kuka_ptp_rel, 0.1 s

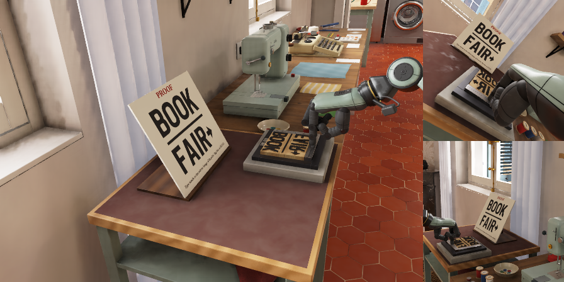R joints 33 -6 102 25 -45 -30, 549 -208 62, 31 -7 -95, 93 -21 31, 0, tips 27 53 96, 23 57 149, 8 53 90, -13 48 80. Torso joints 740. Base. Camera 633 657 484, 20 -88 -44, -98 -19 -6

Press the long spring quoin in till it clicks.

PTP_REL {A1 0.02, A2 0.14, A3 -0.85, A4 0.30, A5 0.58, A6 -0.42}
